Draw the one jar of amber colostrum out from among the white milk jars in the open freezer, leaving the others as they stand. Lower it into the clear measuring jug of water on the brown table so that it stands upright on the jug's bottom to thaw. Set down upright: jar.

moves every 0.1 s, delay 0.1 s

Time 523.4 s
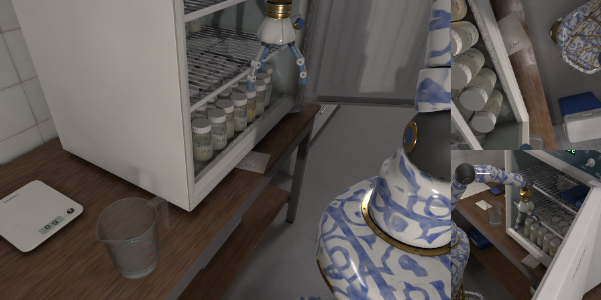C537 R531588452499600501521501402142t500418647i571541647m429541647e584498395

hold
Rt500508503i497498502m503498502
Rt500537510i482492507m517490507
Rt500569507i462482510m536479510
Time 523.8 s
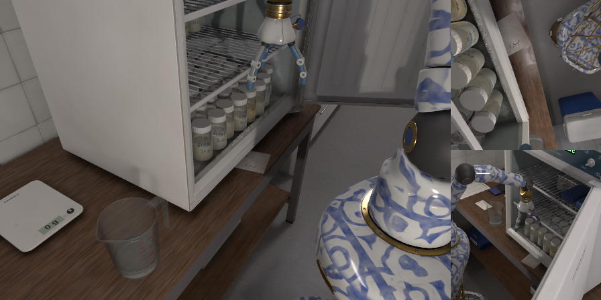C537 R531588452499600501521501402142t500419647i570541647m430541647e584498395

Rt500592489i451476507m547472507
Rt500580476i455477502m543474502
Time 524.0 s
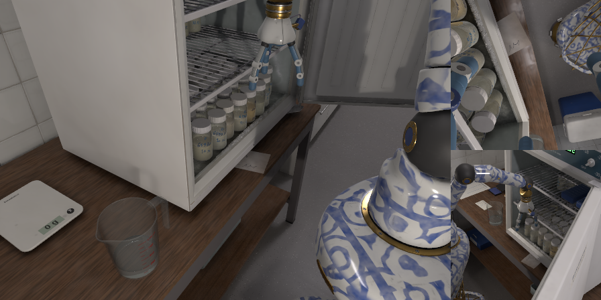C537 R531588452499600501521501402104t500451656i556534653m443533653e584498395

Rt500547478i472486499m527484499
hold
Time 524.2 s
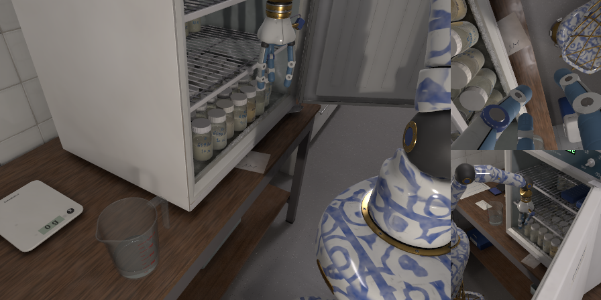C537 R531588452499600501521501402034t500511646i526519657m472516657e584498395

Rt500509493
Rt500503497
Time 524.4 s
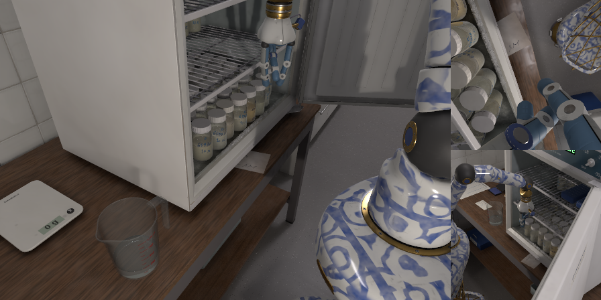C537 R531588452499600501521501402029t500529634i514513656m483509656e584498395

Rt500490506
Rt500490507
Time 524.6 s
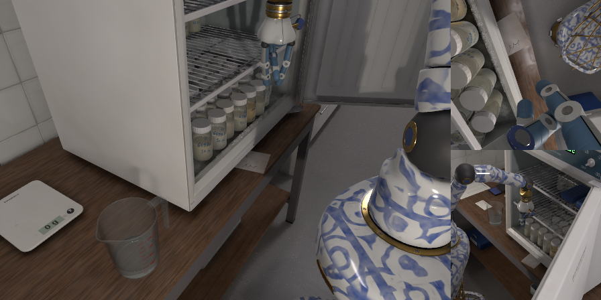C537 R531588452499600501521501402029t500532631i513513655m485508655e584498395

Rt500494502
Rt500494501
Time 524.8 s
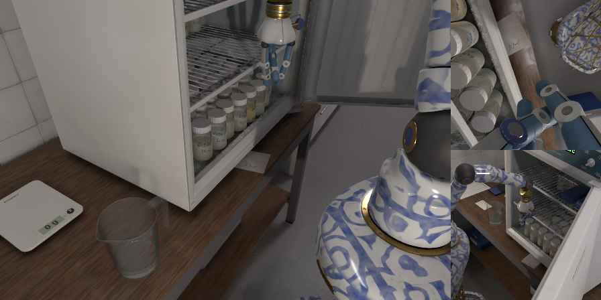C537 R531588452499600501521501402024t500524637i513513655m485508655e584498395

Rt500493502
Rt500488506
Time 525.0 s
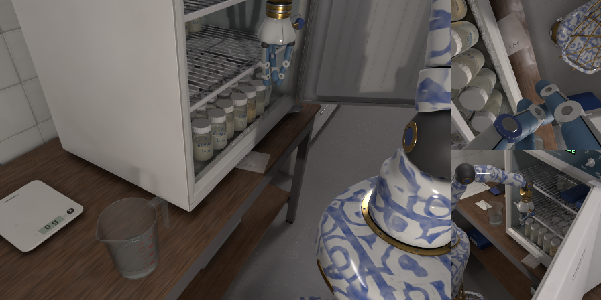C537 R531588452499600501521501402023t500523636i513513655m485508655e584498395

Rt500485508
Rt500484508
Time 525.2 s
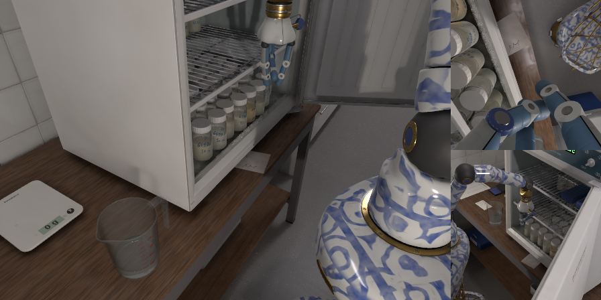C537 R531588452499600501521501402018t500516639i513513655m485508655e584498395

Rt500484507
Rt500483506
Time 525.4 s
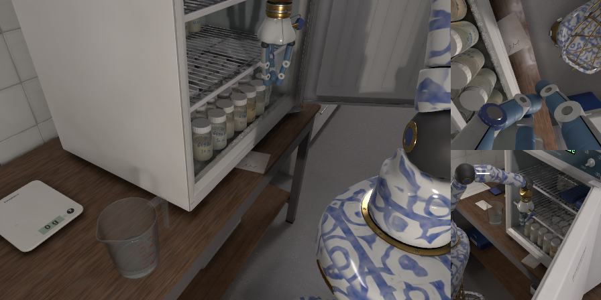C537 R531588452499600501521501402012t500507644i513513655m485508655e584498395

Rt500483505
Rt500483504
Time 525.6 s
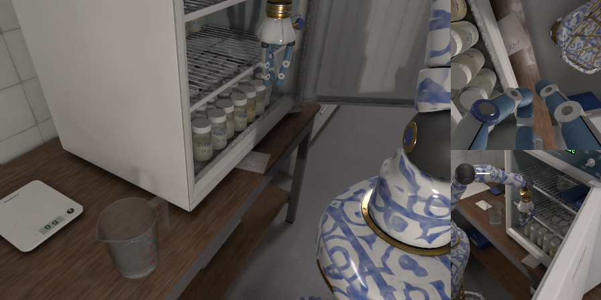C537 R531588452499600501521501402010t500497648i513513655m485508655e584498395

Rt500482504
R500501501500504500500t500481503
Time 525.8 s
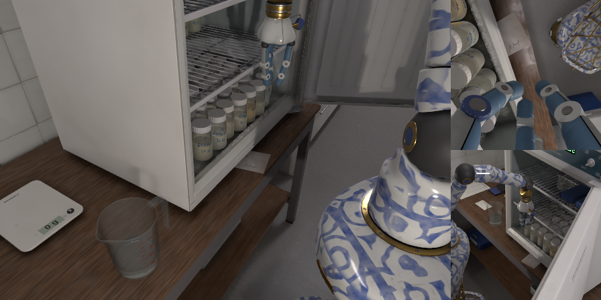C537 R531588452499600501521501402017t500486651i513513655m485508655e584498395

R501502502500511501500t500480502
R502503504501522502500t500479501
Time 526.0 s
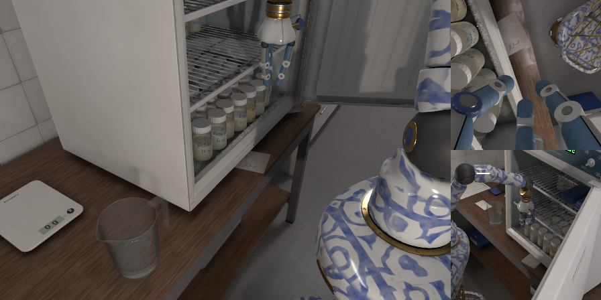C537 R531588452499600501519501402024t500474654i513513655m485508655e584499395

R504505505501532502500t500478500
R504506506501538502500t500479498
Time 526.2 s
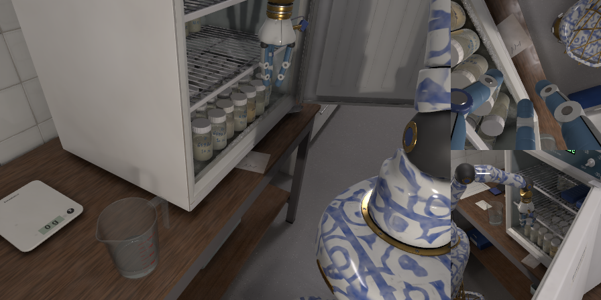C537 R532589453498600501505501400033t500462655i513513655m485508655e584498395

R504507507500541503500t500482497
R505507507500542504500t500485496
